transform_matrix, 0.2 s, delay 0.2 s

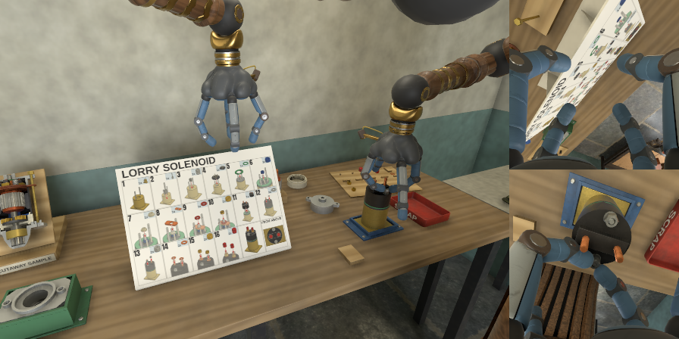R 379 -28 141, 1 3 -100, -44 -90 -3, 9, tips 0 -15 162, 136 0 166, 0 14 162, -136 0 165. L 504 385 319, 0 0 -100, -17 -99 0, 83, tips 0 51 179, 52 0 179, 0 -51 178, -52 0 179. Base. Camera -191 553 569, 86 -28 -43, -32 -95 -3
right matrix: 0.897 -0.442 0.012 0.379 -0.442 -0.897 0.031 -0.028 -0.003 -0.033 -0.999 0.141; gripper: 0.009; thumb: 0.000 -0.015 0.162; index: 0.136 0.000 0.166; middle: 0.000 0.014 0.162; ring: -0.136 0.000 0.165
left matrix: 0.986 -0.167 0.000 0.504 -0.167 -0.986 0.001 0.385 0.000 -0.001 -1.000 0.319; gripper: 0.083; thumb: 0.000 0.051 0.179; index: 0.052 0.000 0.179; middle: 0.000 -0.051 0.178; ring: -0.052 0.000 0.179
base: 0.000 0.000 0.000

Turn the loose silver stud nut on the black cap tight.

right matrix: 0.958 0.286 0.005 0.378 0.286 -0.958 -0.022 -0.029 -0.001 0.022 -1.000 0.141; gripper: 0.014; thumb: 0.000 -0.017 0.162; index: 0.137 0.000 0.165; middle: 0.000 0.016 0.162; ring: -0.137 0.000 0.165
left matrix: 0.986 -0.167 0.000 0.505 -0.167 -0.986 0.001 0.385 -0.001 -0.001 -1.000 0.319; index: 0.051 0.000 0.179
